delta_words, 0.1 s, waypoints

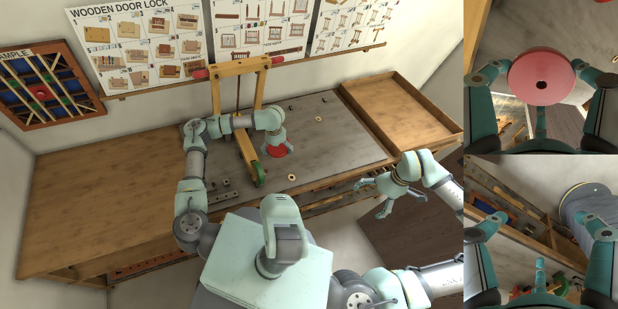R 538 790 350, 0 100 1, -91 0 -41, 118, tips 0 -67 147, 58 33 147, -58 33 147. L 221 845 624, 28 95 16, 9 -20 98, 103, tips 0 61 147, 52 -29 147, -51 -29 147. Base. Camera 1780, 1 83 56, 100 -2 0

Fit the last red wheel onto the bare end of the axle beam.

R down 1 tipaway 0 open 1t500499500i501500500m500501500 L left 57 up 30 away 9 tipaway 10 cw 3 tipright 12 close 15t500483500i476512498m523512498 B500499500
